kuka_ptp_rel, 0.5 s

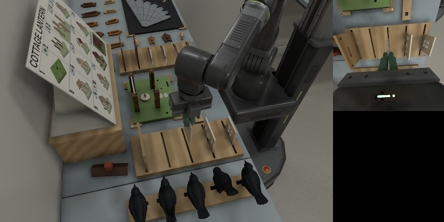R joints -46 23 84 0 73 134, 423 282 146, 0 0 -100, -100 -4 0, 4. Torso joints 326. Base. Camera 569 724 763, -11 -62 -77, -98 20 -2

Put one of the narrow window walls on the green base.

PTP_REL {A1 11.82, A2 -4.62, A3 -1.84, A4 0.13, A5 6.32, A6 -39.37}
GRIP(0.4)
